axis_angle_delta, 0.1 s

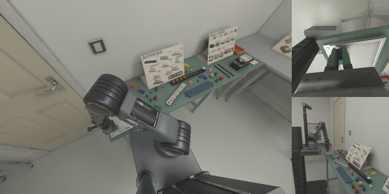R 280 324 43, -1 0 -100, 98 17 -1, 14. Base. Camera 7 146 785, 52 -16 -84, -30 -95 0

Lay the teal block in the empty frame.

position: 0.0 0.0 -0.7; gripper: 0.0
base: 0.0 0.0 0.0
